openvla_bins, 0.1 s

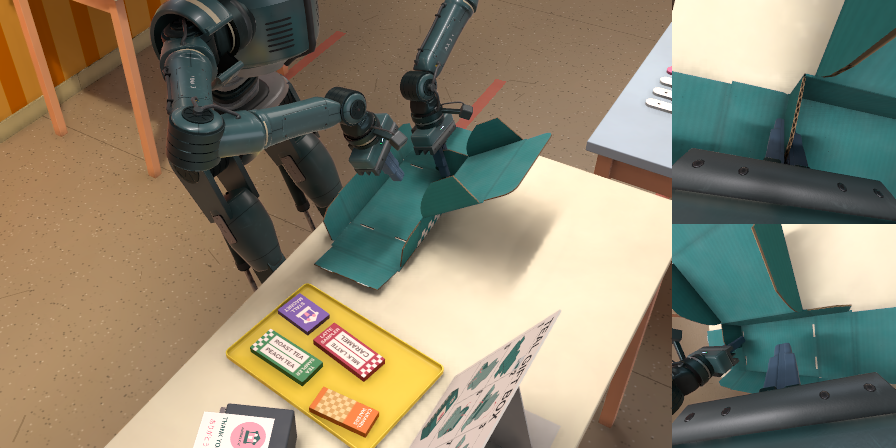R 117 -97 1611, 49 53 69, -36 84 -40, 0. L 242 -120 1838, 34 80 49, -52 59 -62, 3. Base. Camera 1179, -3 -74 -68

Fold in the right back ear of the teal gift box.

125 144 124 138 123 130 0 128 128 128 128 127 128 0 128 128 128
